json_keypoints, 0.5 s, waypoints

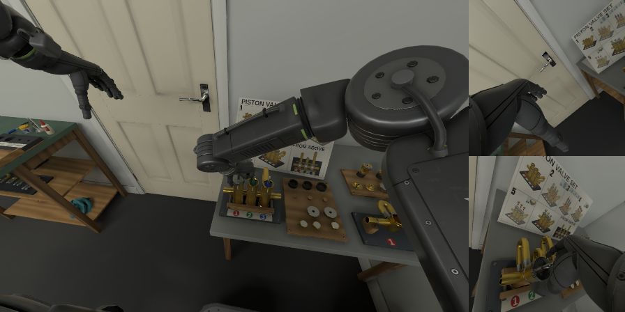R 473 51 142, 0 0 -100, 77 -63 0, 35, tips 13 7 104, 13 71 105, 5 37 61, -9 35 52, -19 33 48. L 445 369 386, 0 0 -100, -100 0 0, 81, tips 13 10 103, 18 -89 104, 3 -90 105, -11 -90 102, -24 -88 86. Base. Camera 135 15 559, 72 11 -68, 15 -99 0
{"right": {"points": [472.6, 51.4, 261.9, 451.7, 68.7, 141.8, 494.1, 34.0, 141.9], "thumb": [12.5, 6.6, 104.4], "index": [13.0, 71.4, 105.4], "middle": [5.4, 36.6, 60.6], "ring": [-8.6, 34.5, 52.1], "little": [-18.6, 33.1, 47.9]}, "left": {"points": [445.7, 369.2, 505.6, 395.1, 369.0, 385.7, 495.7, 369.1, 385.5], "thumb": [12.6, 10.4, 103.3], "index": [17.7, -89.1, 104.2], "middle": [3.4, -89.6, 105.2], "ring": [-10.5, -90.1, 102.1], "little": [-23.6, -87.9, 85.7]}, "base": [0.0, 0.0, 0.000]}

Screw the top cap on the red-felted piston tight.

{"right": {"points": [496.1, 50.7, 269.2, 473.7, 66.7, 149.1, 518.8, 34.6, 149.2], "thumb": [12.7, 5.8, 104.5], "index": [13.1, 71.0, 105.4], "middle": [5.4, 36.2, 62.5], "ring": [-8.5, 34.4, 54.9], "little": [-17.8, 33.1, 49.7]}, "left": {"points": [445.5, 368.9, 505.7, 394.9, 368.7, 385.8, 495.5, 368.8, 385.6]}}
